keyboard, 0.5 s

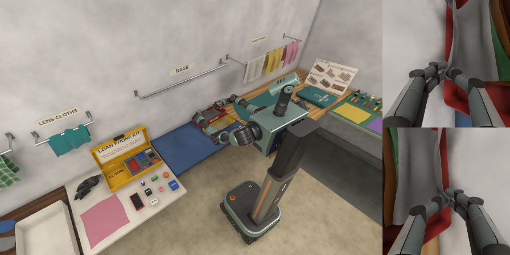R 200 1202 1574, -74 60 30, -39 -75 53, 0, tips 0 -5 147, 12 6 148, -12 6 148. L 43 1203 1465, 10 54 84, 39 76 -53, 0, tips 0 7 147, 12 -6 148, -12 -3 148. Base. Camera 2072, -2 69 73, 100 3 0

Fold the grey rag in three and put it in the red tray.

R> d17 r1 s22 k6 l5 L> d16 r1 s23 k6 l5
